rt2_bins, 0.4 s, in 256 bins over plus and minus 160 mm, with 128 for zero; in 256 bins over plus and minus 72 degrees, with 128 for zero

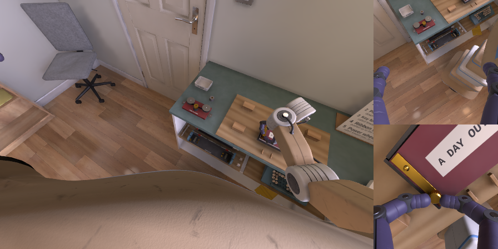R 389 -336 53, 0 0 -100, -93 -36 0, 10, tips 0 -14 130, 0 12 130. L 175 329 524, 40 -51 -76, -80 -60 -2, 126, tips 0 75 146, 0 -74 147. Base. Head 8 62. Camera 77 12 668, 46 7 -89, 15 -99 0

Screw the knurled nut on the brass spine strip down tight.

0 128 127 132 128 128 129 216 128 117 131 128 143 134 128 128 128 128 128 128 0 128 128 128 128 128 128 128 128 128 128 128
